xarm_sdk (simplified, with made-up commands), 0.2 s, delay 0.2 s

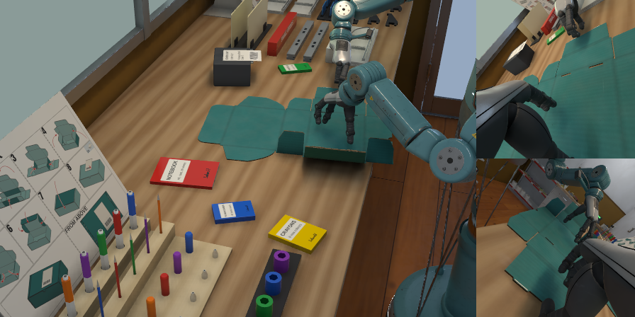R 453 -247 16, 0 21 -98, 0 98 21, 29, tips 16 16 107, 16 78 107, 6 43 75. L 457 27 34, 1 0 -100, -64 77 -1, 96, tips 15 12 123, 21 -102 126, 4 -106 125. Base. Camera 471 1474 879, 14 -82 -55, -99 -17 1
right.set_servo_cartesian([453.5, -247.0, 16.2, 167.9, -0.1, 179.8])
right.set_gripper_position(260)
right.move_thumb(16.1, 16.3, 106.9)
right.move_index(16.0, 77.8, 107.4)
right.move_middle(6.2, 43.4, 74.6)
left.set_servo_cartesian([457.5, 26.8, 34.5, -179.7, 0.1, -140.3])
left.set_gripper_position(850)
left.move_thumb(15.5, 11.8, 122.8)
left.move_index(20.8, -101.6, 125.5)
left.move_middle(3.8, -106.3, 125.0)
base.move(0.0, 0.0, 0.0)

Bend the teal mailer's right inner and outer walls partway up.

right.set_servo_cartesian([453.5, -247.5, 9.6, 167.9, -0.1, 179.8])
right.move_thumb(16.0, 16.1, 106.9)
right.move_index(15.6, 77.5, 107.4)
right.move_middle(6.2, 43.4, 74.7)
left.set_servo_cartesian([456.9, 25.5, 11.2, -179.7, 0.1, -140.3])
left.move_thumb(15.6, 11.7, 122.6)
left.move_index(21.1, -105.7, 123.6)
left.move_middle(3.8, -106.7, 125.0)
base.move(-0.1, -0.1, 0.0)
